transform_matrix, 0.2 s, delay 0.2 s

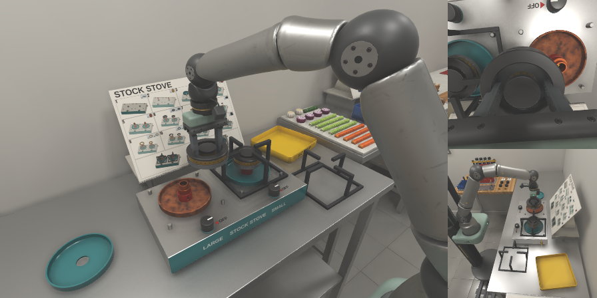R 591 143 214, 0 0 -100, 0 100 0, 63. Camera 63 417 569, 73 -46 -51, -54 -84 -2
matrix: -1.000 0.001 -0.005 0.591 0.001 1.000 0.001 0.143 0.005 0.001 -1.000 0.214; gripper: 0.063

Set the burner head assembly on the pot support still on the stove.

matrix: -1.000 0.001 -0.004 0.591 0.001 1.000 0.001 0.051 0.004 0.001 -1.000 0.225; gripper: 0.073
